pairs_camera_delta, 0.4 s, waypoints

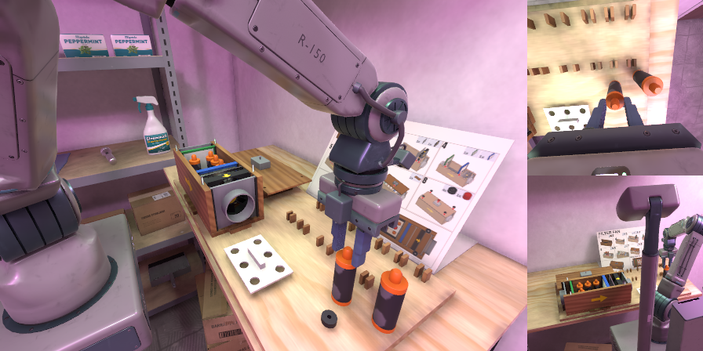R 138 122 397, 4 91 42, 49 35 -80, 32. Base. Camera 416, -4 -90 -42

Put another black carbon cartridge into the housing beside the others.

position x=+0 y=+0 z=+0 rotation rx=+0.4 ry=+0.1 rz=+0.0 grip=-32 | base forward=+0 left=+0 turn_left=+0.0
